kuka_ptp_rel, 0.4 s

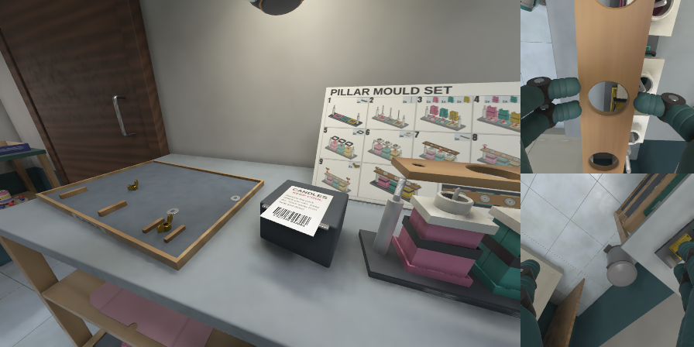R joints 97 99 -54 118 119 -107 -16, 331 -336 316, 0 0 -100, 42 91 0, 126, tips 0 -75 146, 12 74 147, -12 74 147. L joints 102 18 -67 72 -91 96 96, 461 -89 155, -1 0 -100, 93 36 -1, 44, tips 0 31 129, 12 -30 131, -12 -30 131. Torso joints 473. Base. Head 40 22. Camera 179 60 223, 71 60 -37, 64 -76 0

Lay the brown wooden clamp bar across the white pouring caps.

R: PTP_REL {A1 -0.03, A2 0.05, A3 -0.01, A4 -0.01, A5 -0.01, A6 0.02, A7 -0.07}
L: PTP_REL {A1 0.06, A2 -1.53, A3 -0.48, A4 -2.18, A5 -0.44, A6 -0.63, A7 -0.74}
L: GRIP(29.0)
